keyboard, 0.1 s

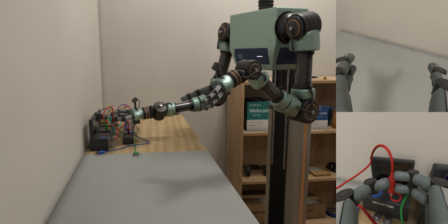R -265 295 1552, -93 6 -35, -35 -7 93, 4, tips 0 -11 128, 12 10 130, -12 10 130. L 89 158 1113, -83 41 -38, -41 0 91, 126, tips 0 75 145, 12 -74 147, -12 -74 147. Base. Camera 1228, 0 17 99, 100 1 0

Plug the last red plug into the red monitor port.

R> a7 f4 e3 x4
